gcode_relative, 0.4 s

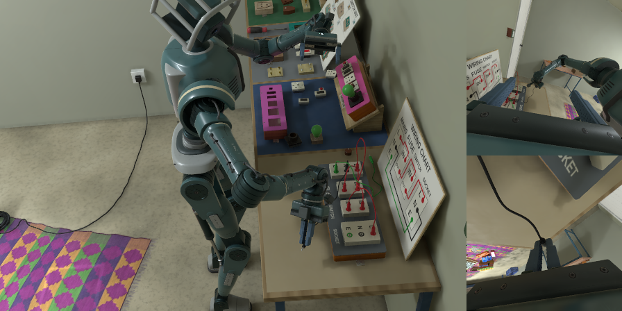R 319 -461 904, -22 -57 -79, 80 -57 19, 10. L 431 59 1230, -15 -99 -7, -98 14 14, 110. Base. Camera 200 -1568 2320, -5 73 -68, 100 -2 -9

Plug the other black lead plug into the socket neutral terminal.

T1 G91 G1 X52.2 Y11.2 Z54.5 A9.1 B-23.5 C-13.1 S0.3
